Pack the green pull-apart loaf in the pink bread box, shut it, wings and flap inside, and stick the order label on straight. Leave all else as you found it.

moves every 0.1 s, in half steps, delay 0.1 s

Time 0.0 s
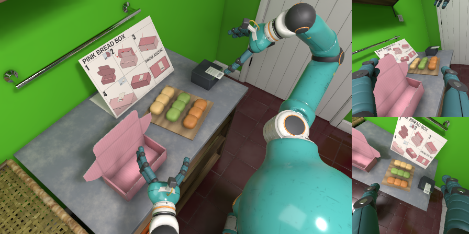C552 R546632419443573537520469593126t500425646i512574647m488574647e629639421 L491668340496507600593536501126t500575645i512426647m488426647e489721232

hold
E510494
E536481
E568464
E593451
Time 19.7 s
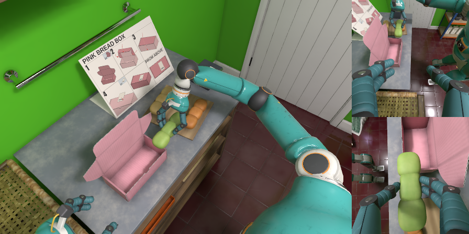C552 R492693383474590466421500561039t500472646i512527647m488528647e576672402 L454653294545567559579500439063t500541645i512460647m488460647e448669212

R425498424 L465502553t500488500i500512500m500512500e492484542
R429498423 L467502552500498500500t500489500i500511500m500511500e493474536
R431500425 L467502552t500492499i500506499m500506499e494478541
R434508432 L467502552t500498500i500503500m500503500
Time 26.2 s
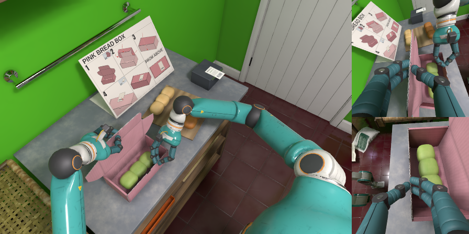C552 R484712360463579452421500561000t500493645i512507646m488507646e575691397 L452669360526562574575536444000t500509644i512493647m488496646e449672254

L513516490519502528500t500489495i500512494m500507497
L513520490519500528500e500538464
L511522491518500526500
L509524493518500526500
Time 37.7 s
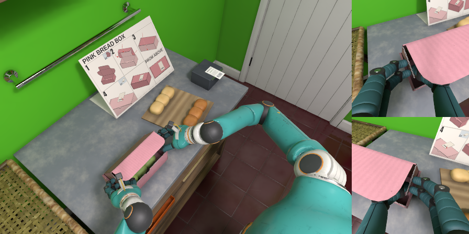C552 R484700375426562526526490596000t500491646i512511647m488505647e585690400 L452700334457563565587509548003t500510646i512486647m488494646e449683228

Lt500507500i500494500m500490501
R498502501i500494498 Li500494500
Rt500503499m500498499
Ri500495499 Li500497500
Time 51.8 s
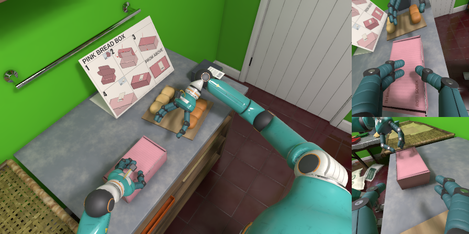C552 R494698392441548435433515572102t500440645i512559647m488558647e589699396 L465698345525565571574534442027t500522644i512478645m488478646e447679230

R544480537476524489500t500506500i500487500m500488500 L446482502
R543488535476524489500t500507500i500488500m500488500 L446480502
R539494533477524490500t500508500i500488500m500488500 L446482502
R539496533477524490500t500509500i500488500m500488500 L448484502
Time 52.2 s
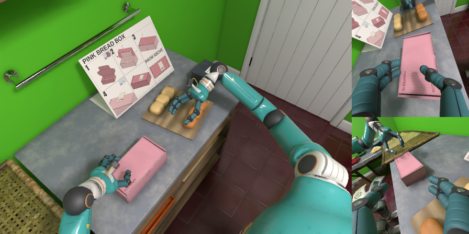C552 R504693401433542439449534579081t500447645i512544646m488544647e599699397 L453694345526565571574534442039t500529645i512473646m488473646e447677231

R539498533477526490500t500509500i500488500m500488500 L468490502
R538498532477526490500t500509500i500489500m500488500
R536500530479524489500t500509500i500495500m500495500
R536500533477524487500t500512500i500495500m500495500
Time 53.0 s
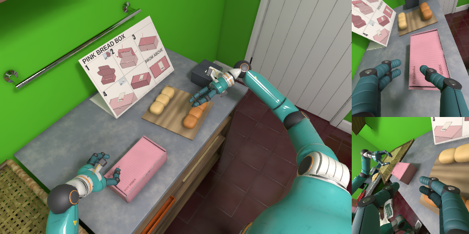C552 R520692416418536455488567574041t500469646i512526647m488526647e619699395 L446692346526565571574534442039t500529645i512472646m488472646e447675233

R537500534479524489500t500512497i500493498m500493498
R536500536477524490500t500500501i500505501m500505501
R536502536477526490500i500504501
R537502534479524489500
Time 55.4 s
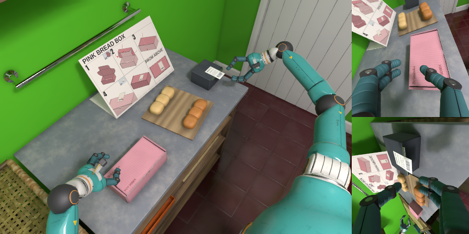C552 R565699467420560505553574459035t500473645i512526647m488526646e639675395 L446692346526565571574534442039t500529645i512472646m488472646e447675233

R497504502
R484518512
R474532523500498500500
R471532528
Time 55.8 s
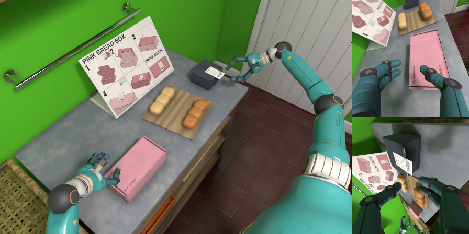C552 R563701468420560506553574459035t500473645i512526647m488526646e637676396 L446691345526565571574534442039t500529645i512472646m488472646e447675233

R470526526
R472516522
R475506517
R487502510
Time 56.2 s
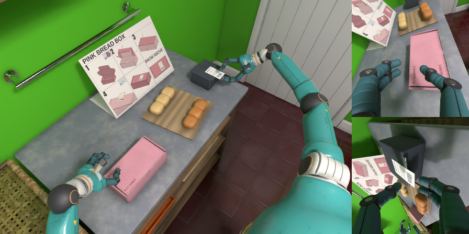C552 R557706473420560505553574460035t500473645i512526647m488526646e626678400 L446692346526565571574534442039t500529645i512472646m488472646e447675233

R495502504
hold
Rt500503500i500496500m500496500
Rt500504500i500495500
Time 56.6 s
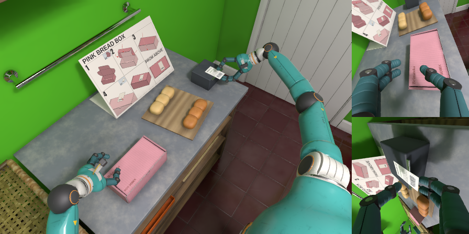C552 R555707475420560505553574460035t500473645i512526647m488526646e624678401 L446691346526565571574534442039t500529645i512472646m488472646e447675233

Rm500496500
Rt500504500i500495500m500496500
Rt500504500i500495500m500496500
Rt500504500i500495500m500496500
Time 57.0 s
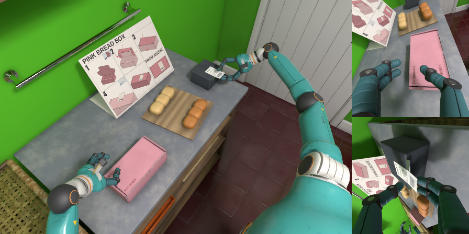C552 R555706475420560505553574460025t500478645i512520647m488521646e624678401 L446692346526565571574534442039t500529645i512472646m488472646e447675233

Rt500504500i500495500m500496500
Rt500504500i500495500m500496500
Rt500504500i500495500m500496500
Rt500504500i500495500m500496500
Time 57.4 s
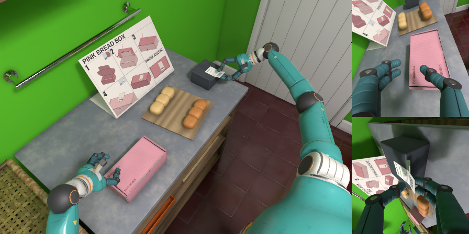C552 R555706475420560505553574460016t500483645i512514647m488516646e624678401 L446692346526565571574534442039t500529645i512472646m488472646e447675233

Rt500504500i500495500m500496500
Rt500504500i500495500m500496500
Rt500504500i500495500m500496500
Rt500504500i500495500m500496500
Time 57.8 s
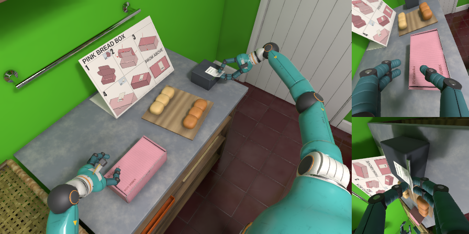C552 R555706475420560505553574460006t500487645i512509647m488512646e624678401 L446692346526565571574534442039t500529645i512472646m488472646e447675233

Rt500504500i500496500m500496500
Rt500504500m500495500
Rt500504500m500495500
Rt500501500i500498499m500500499
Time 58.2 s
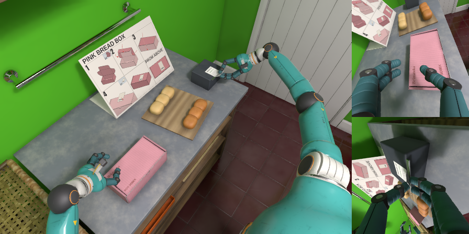C552 R555706475420560505553574460000t500491645i512506647m488507647e624678401 L446692346526565571574534442039t500529645i512472646m488472646e447675233

R500500500t500503498i500495497m500498498
Rt500504497i500494497
Rt500505498i500493498m500496499
Ri500494498m500497499
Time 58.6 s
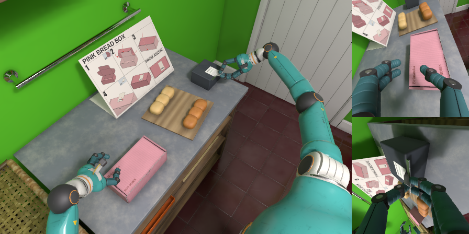C552 R555707475420560505553574460000t500492645i512505647m488507646e624678401 L446692346526565571574534442039t500529645i512472646m488472646e447675233

hold
R502498499m500498499
Rt500505498
hold
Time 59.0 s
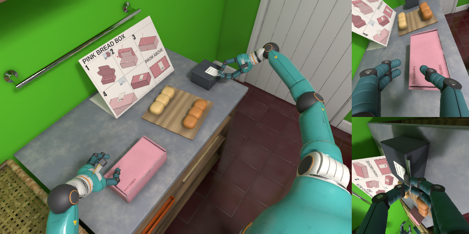C552 R555706475420560505553574460000t500492645i512504647m488507646e624678400 L446692346526565571574534442039t500529645i512472646m488472646e447675233

Rm500497499
hold
hold
R500488503
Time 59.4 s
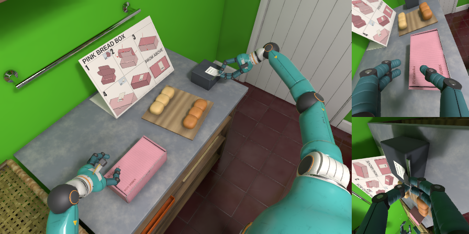C552 R555706475420560505553574460000t500492645i512504647m488507646e624678400 L446692346526565571574534442039t500529645i512472646m488472646e447675233

R497474502
R494466499
R492462493
R485450481
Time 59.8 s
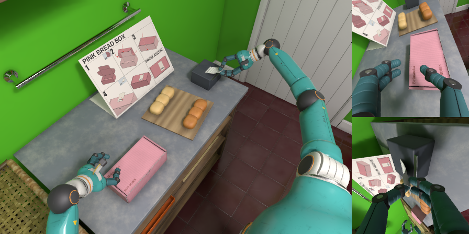C552 R554701474420560505554574460000t500492645i512504647m488507646e624676401 L446692346526565571574534442039t500529645i512472646m488472646e447675233

R476442463
R464454447
R452472436e534494488
R443486425e533506484
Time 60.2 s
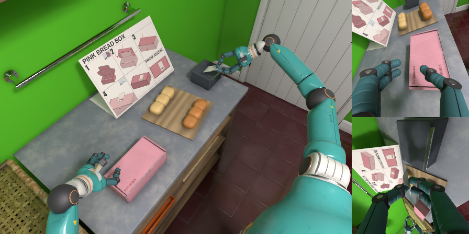C552 R548690465421560505554574460000t500492645i512504647m488507646e630671399 L446692346526565571574534442039t500529645i512472646m488472646e447675233

R441496422e527504486
R438498421
R437500420
R436500418
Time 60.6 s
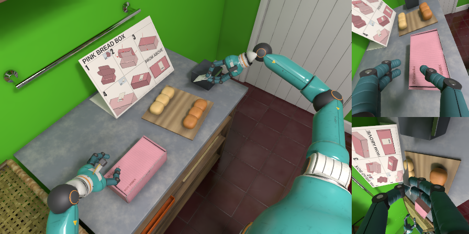C552 R534689448421560506554574460000t500492645i512504647m488507646e636671397 L446691346526565571574534442039t500529645i512472646m488472646e447675233

R439500419
R439498419
R437500420
R437500420498498501500
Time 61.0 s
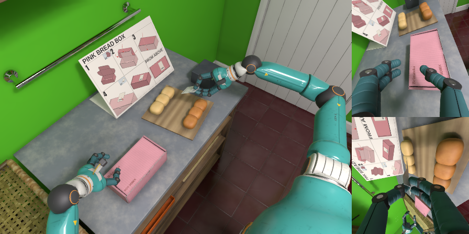C552 R521689430421561506554574460000t500492645i512504647m488507646e636666397 L446692346526565571574534442039t500529645i512472646m488472646e447675233

R437500417
R437502417e460508517
R437502417
R437502417
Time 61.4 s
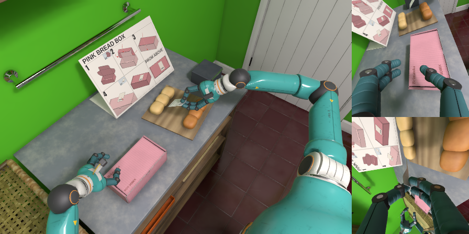C552 R507690411420560505554574460000t500492645i512504647m488507646e629663400 L446692346526565571574534442039t500529645i512472646m488472646e447675233

R439500419
R437500417
R437502420
R437502420500498500500
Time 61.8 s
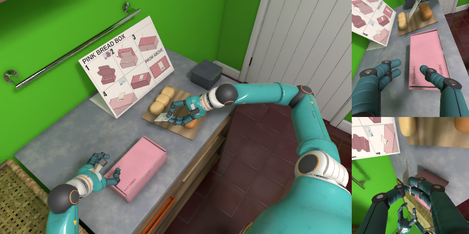C552 R493690393420560505553574460000t500492645i512504647m488507646e613672404 L446692346526565571574534442039t500529645i512472646m488472646e447675233

R439502419
R439500419
R437500417
R439502419
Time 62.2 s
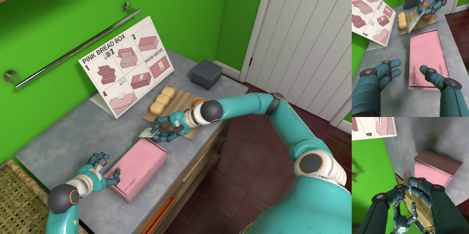C552 R480690375420560505554574460000t500492645i512504647m488507646e592681403 L446692346526565571574534442039t500529645i512472646m488472646e447675233

R445506424e409514475
R460518440
R479532460
R497538474
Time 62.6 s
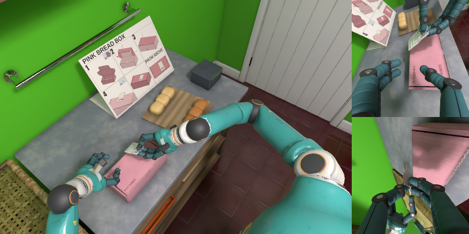C552 R469693360420560505554574460000t500492645i512504647m488507646e573686398 L446692346526565571574534442039t500529645i512472646m488472646e447675233

R510538484
R514538492
R512534493
R506520495
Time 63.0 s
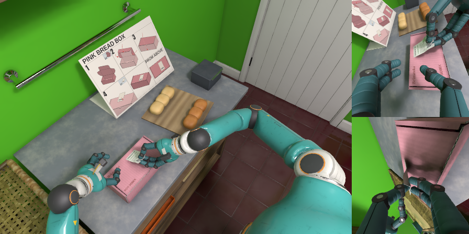C552 R471702357420560505554574460000t500492645i512504647m488507646e574691396 L446691346526565571574534442039t500529645i512472646m488472646e447675233

hold
hold
hold
R501500502500504500500 L515512539500498500500
R501500502500506500500 L528524577
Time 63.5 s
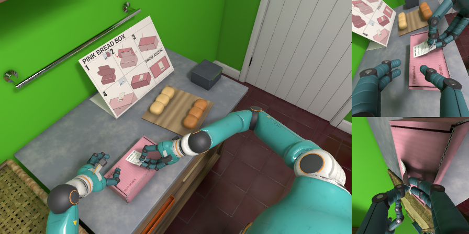C552 R472703357420560505554574460000t500492645i512504647m488507646e575693395 L446692346526565571574534442039t500529645i512472646m488472646e447675233

R500502503500506500500 L534530592
R500500503500504500500 L533528584
L523532555
R502498499500502500500t500506497m500498499 L513534526
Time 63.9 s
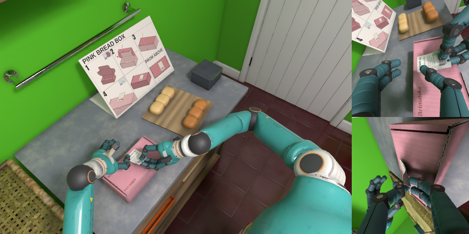C552 R472704357420560508552574458000t500492645i512504647m488507646e574694395 L453697364525565571575534442039t500529645i512472646m488472647e449678249

L505532509
R500500500 L502528503
L500526500
L500522500
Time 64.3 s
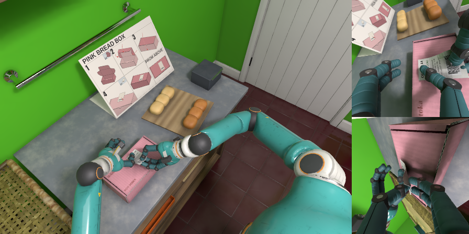C552 R472703357421560509552574457000t500492645i512504647m488508646e574694395 L454704367525565571575534443039t500529645i512472646m488472647e451681252

L499520498
Lt500503501
L496518501
Lt500505501
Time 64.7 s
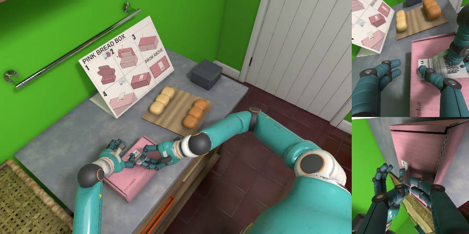C552 R472703357421560509552574457000t500492645i512505647m488507646e574694395 L455705367526564572575534443036t500526644i512472646m488472647e451682252

Rt500504498i500496498 Lt500505502
R498496501t500501500i500499500m500499500 Lt500506502
R497494502t500499500i500501500m500501500 L497518500
R495494504t500498500i500502500m500502500 Lt500506502
